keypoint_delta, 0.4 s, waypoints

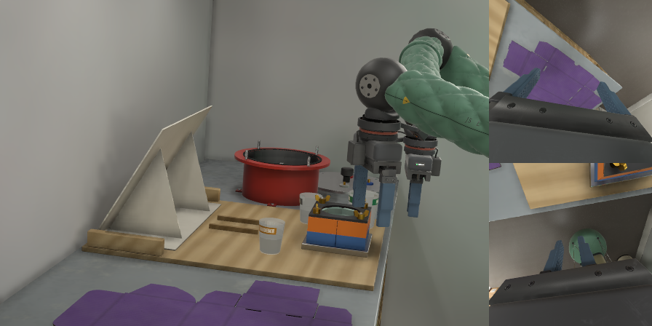R 382 423 1651, 0 100 0, 15 0 99, 28. L 233 342 1314, 0 100 0, 19 0 -98, 110. Base. Camera 576, 1 21 98, 100 -7 0

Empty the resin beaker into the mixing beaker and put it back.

R494502517490500461491500541 L500500501499501499499501499 B500500499
